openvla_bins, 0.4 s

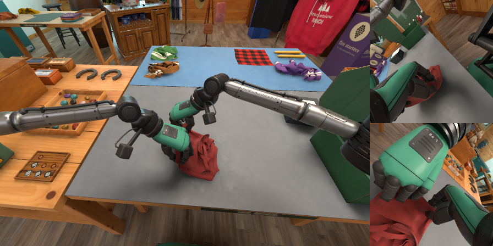R -9 30 560, 5 65 76, -99 -5 11, 4, tips 15 32 125, 23 51 126, 1 51 126, -13 48 122, -28 49 110. L -19 114 482, 5 69 73, -99 -4 11, 3, tips 15 -38 124, 22 -55 125, 4 -57 125, -12 -52 122, -27 -52 110. Base. Head 6 40. Camera 506, -1 -69 -73

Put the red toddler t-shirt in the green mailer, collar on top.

130 126 125 129 128 128 0 128 128 128 128 128 128 128 128 128 128 128 128 128 128 128 130 126 125 128 127 129 0 128 128 128 128 128 128 128 128 128 128 128 128 128 128 128 128 128 128 128 128
